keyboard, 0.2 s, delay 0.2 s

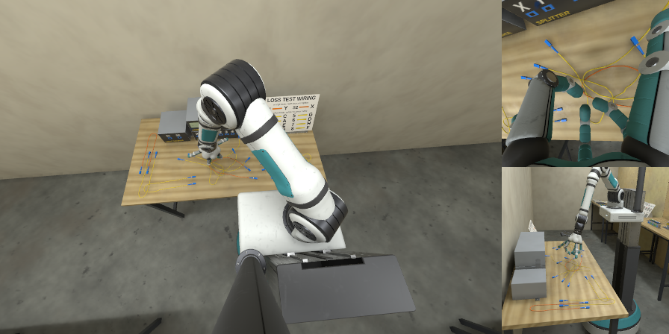R -220 830 459, -15 95 27, 46 31 -83, 23, tips 0 -20 132, 113 -37 129, 11 16 133, -12 16 132, -113 -36 129. Base. Camera 950, 0 91 41, 100 0 0

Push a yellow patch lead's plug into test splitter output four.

> d3 r2 s1 x1 B -16 -36 -0.1
